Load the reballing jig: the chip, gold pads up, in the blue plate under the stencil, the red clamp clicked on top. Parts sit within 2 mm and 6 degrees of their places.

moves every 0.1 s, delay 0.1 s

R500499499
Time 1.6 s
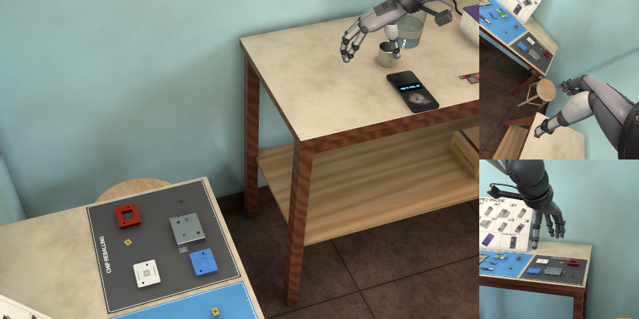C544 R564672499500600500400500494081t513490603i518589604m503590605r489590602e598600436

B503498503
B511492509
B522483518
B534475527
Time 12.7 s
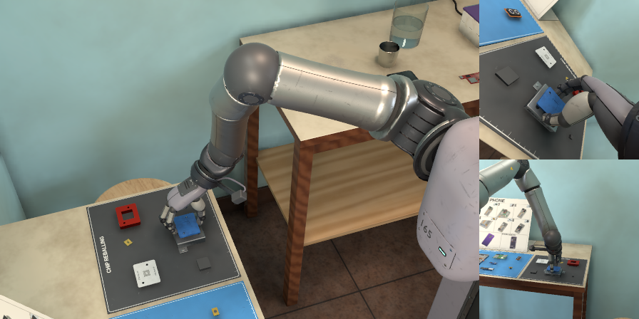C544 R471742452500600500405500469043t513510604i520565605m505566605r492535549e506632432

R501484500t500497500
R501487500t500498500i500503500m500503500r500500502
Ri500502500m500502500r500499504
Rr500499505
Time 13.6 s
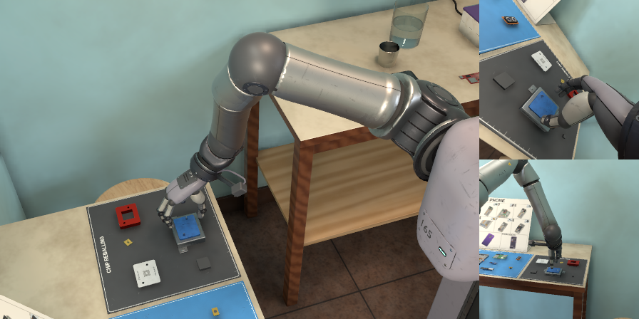C544 R471738452500600500405500469050t513507604i520570605m505570605r492534555e507628431

Rt500487500i495515500m499469474
Rt500485498i494514498m500472466
Rt500489498i495509498m501484469
hold
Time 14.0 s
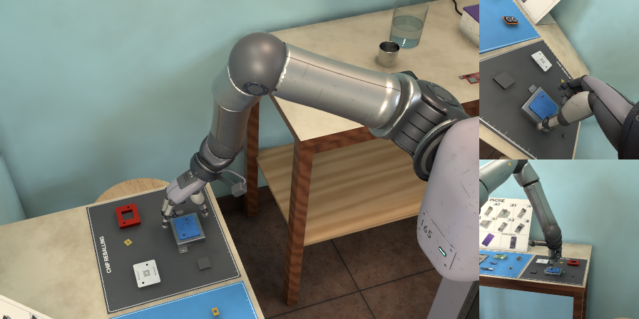C544 R471738452500600500405500469056t513494604i514587605m504538575r492534555e507628431

hold
Rm500500497
R500499499501501500500t500503501i500496501
R497499498501507500500t500509500i500490497
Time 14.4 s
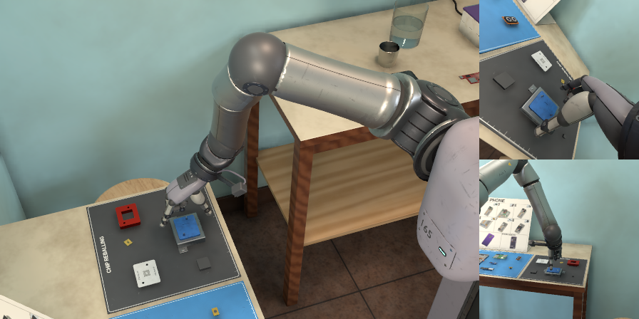C544 R471738452500600500405500469059t513490603i512586605m505537563r492534555e507628431

R492499497500515500500t500511496i500488491
R489499496500520500500t500512492i500490489
R488499496500523500500t500512487i500491489
R487499496500523500500t501511490i501490494
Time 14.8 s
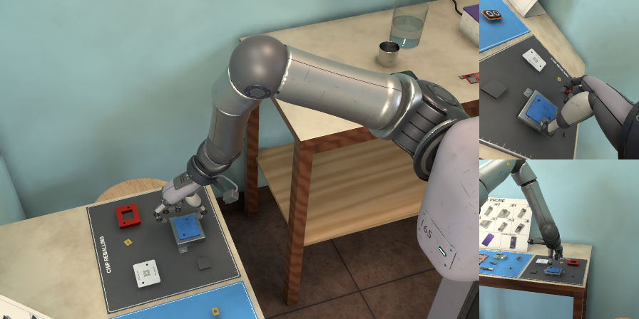C544 R468738451500600500401500488035t513506597i512571595m505537563r492534555e507628428

R487500496500523500500t501511494i502490497
R487500497500523500500t501510497i501491499
R487500496501523500500t501512499
R487499496501523501500i501495500
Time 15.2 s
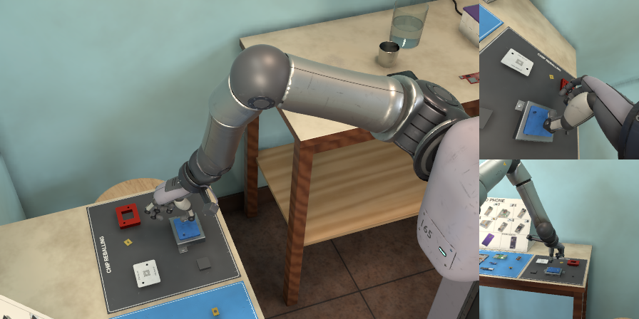C544 R463738450501600500401501516017t514519591i514559592m505537563r492534555e508629422

R488499496501523501500t500502500i501498499
R488499496500523501500t500503498i502490496m500500498r500500499
R488499496500523500500t500499500i500498500m500499500r500500501
R487499496500523500500t500501500
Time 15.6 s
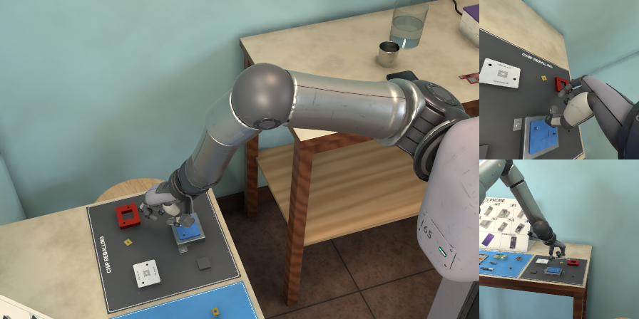C544 R458738449500600500409500542008t514524590i515552590m505537562r492534555e509631414

R487499496500523500500t501507498i501494499m500500499r500500499
R488499496500523500500t500501500i499501500m500501500r500500499
R488499496500523500500i499502501r500500499
R488500496501523500500m500500501r500500501
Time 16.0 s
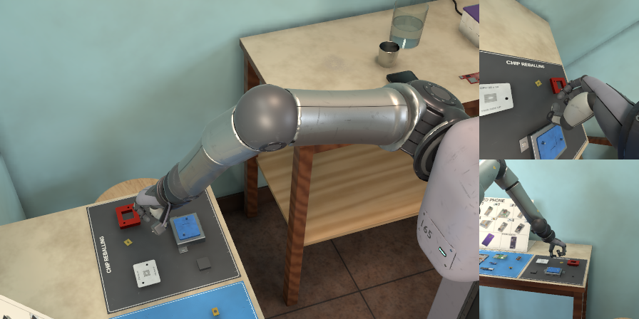C544 R454738448501600500424501565006t514526590i515553591m505537562r492534555e510635407

R487500496501523500500t500498501
R487500496501523500500
R488501496500523501500
R489503497500523501500
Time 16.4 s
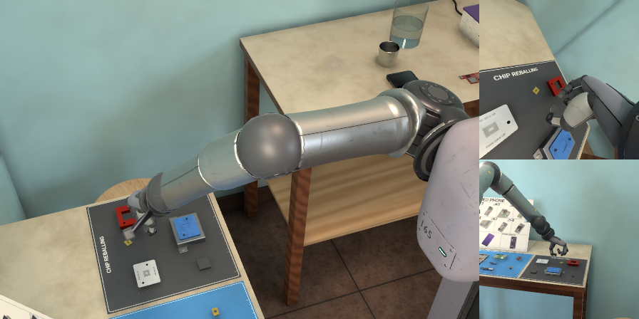C544 R449738447501600500445500583009t514524591i514555592m505537562r492534556e510643400

R489505497500523500500
R490506497500523500500
R491508497500522500500
R493509498500523500500
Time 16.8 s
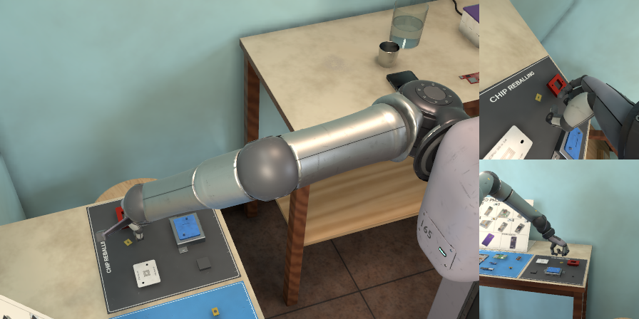C544 R445741446501600500469501595009t514524591i514555592m505537562r492534556e509652400

R494510498501523500500
R495511498501523500500
R496511499500521500500
R498507499500515500500
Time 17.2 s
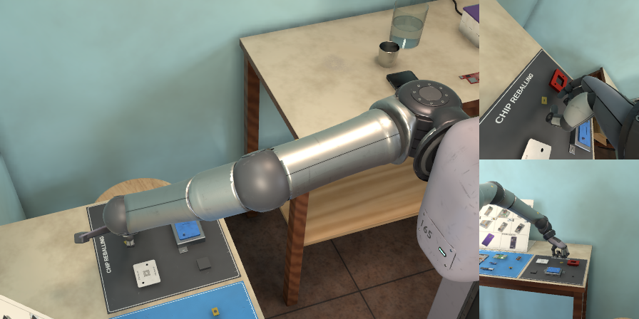C544 R443745445501600500495500600009t514524591i514555592m505537562r492534556e507662404

hold
hold
R501499499
hold
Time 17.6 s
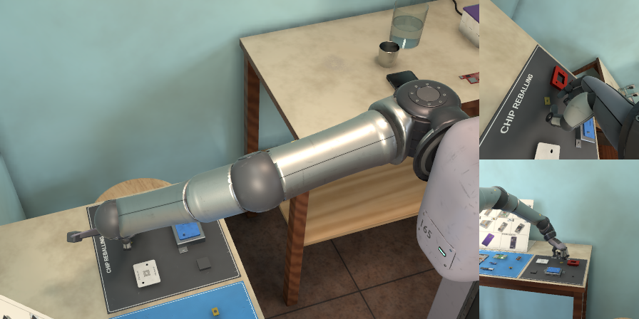C544 R443746445501600500503500600009t514524591i514555592m505537562r492534556e507664407

hold
R501499500500492501500
R500499500500484501500
R500498500500478500500
R500498500500476500500
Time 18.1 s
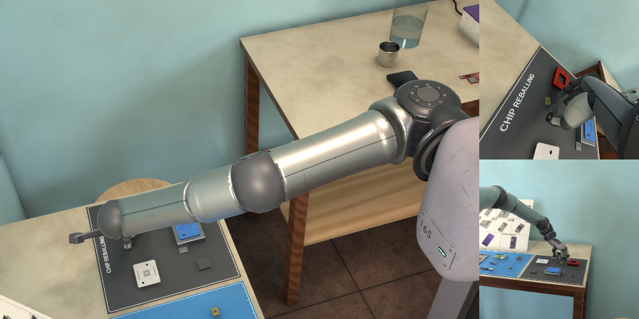C544 R443746445500600500492500600009t514524591i514555592m505537562r492534556e508661404

R500498500500476500500
R501499500500476500500
R500499501500476500500
R501499500500476500500
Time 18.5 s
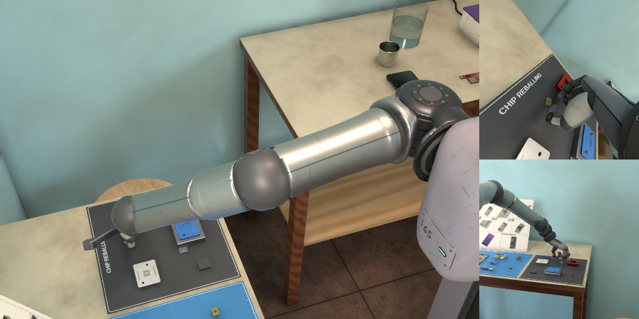C544 R442746445501600500464500593009t514524591i514555592m505537562r492534556e508656402

R500499501500476501500
R500499500500476501500
R500499501500477500500
R500498500500476500500
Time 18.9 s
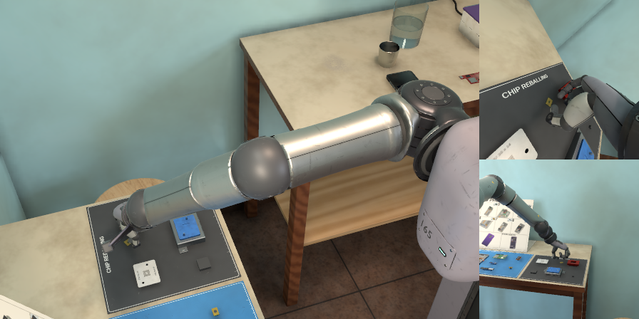C544 R442746446500600500439500579009t514524591i514555592m505537562r492534556e507651405

R500499500500476500500
R500499500500476500500
R500499500500477500500
R500498500499477500500
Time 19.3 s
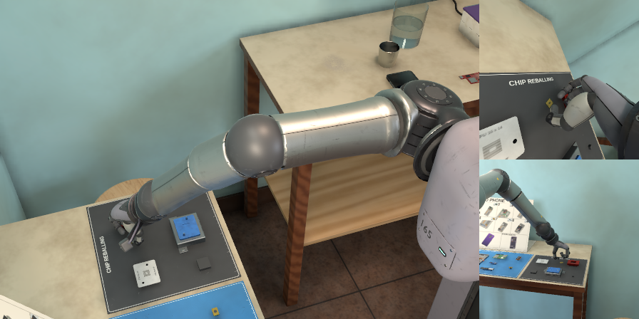C544 R442746446501600500419500559009t514524591i514555592m505537562r492534556e505646412

R500499500499476500500
R500499500499476500500
R500499500500476501500
R500499500500476501500
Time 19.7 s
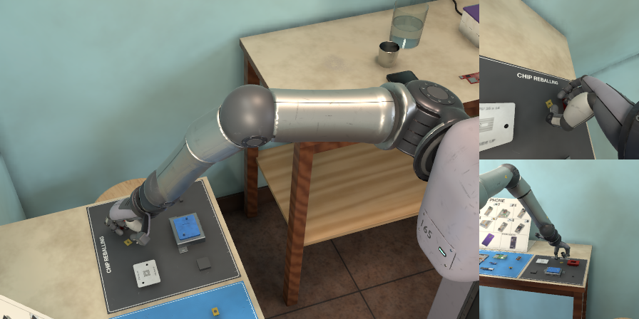C544 R441746446501600500406501534009t514524591i514555592m505537562r492534556e503641424

R500498500500476501500e500494539
R500498501500476500500
R500498501500476500500
R500499500500476500500
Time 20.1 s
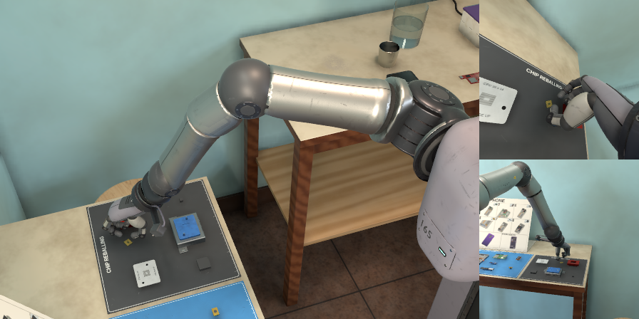C544 R441746446500600501400500507009t514524591i514555592m505537562r492534556e504640438

R500500500499476500500
R500500499499476500500
R500500499499478500500
R500498500500481500500
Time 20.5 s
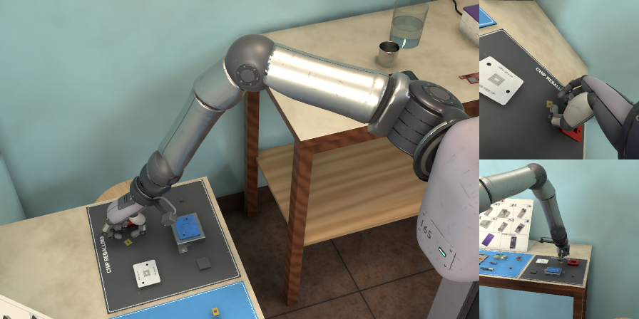C544 R441746446501600500402501478009t514524591i514555592m505537562r492534556e508644460

R498496504501482501500e531542559
R498495505501481501500
R499496502500478501500
R499496500499476501500
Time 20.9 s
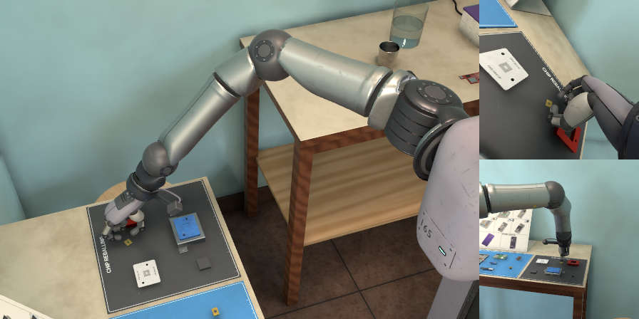C544 R440746447501600501409501457009t514524591i514555592m505537562r492534556e517658476

R500497499499478501500
R500497499499485501500
R500498498499492501500
hold
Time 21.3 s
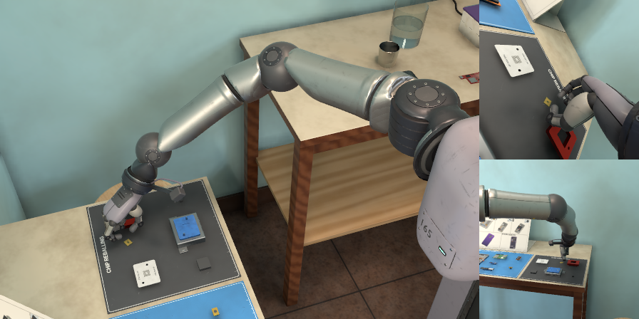C544 R440746448500600500421500438009t514524591i514555592m505537562r492534556e519664478

hold
hold
R502506497
R503512495501499500500
